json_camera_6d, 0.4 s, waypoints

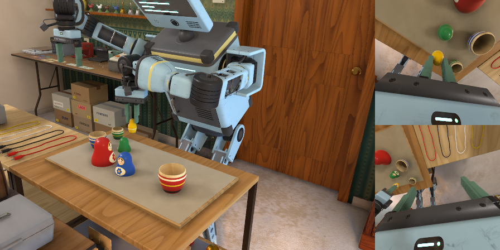R -463 -250 1304, -3 93 35, -80 -24 56, 110. L -209 -21 1257, -3 94 35, -98 -10 19, 22. Base. Camera 551, 3 -93 -35
{"right": {"position": [-0.463, -0.250, 1.304], "rotation": [-0.606, 0.263, -0.751, -0.795, -0.240, 0.557], "gripper": 0.110}, "left": {"position": [-0.209, -0.021, 1.257], "rotation": [-0.213, 0.337, -0.917, -0.976, -0.105, 0.189], "gripper": 0.022}, "base": [0.000, 0.000, 0.000]}

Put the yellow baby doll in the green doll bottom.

{"right": {"position": [-0.463, -0.250, 1.304], "rotation": [-0.606, 0.262, -0.751, -0.795, -0.240, 0.557], "gripper": 0.110}, "left": {"position": [-0.274, -0.057, 1.309], "rotation": [-0.602, 0.262, -0.754, -0.798, -0.238, 0.554], "gripper": 0.009}, "base": [0.000, 0.000, 0.000]}
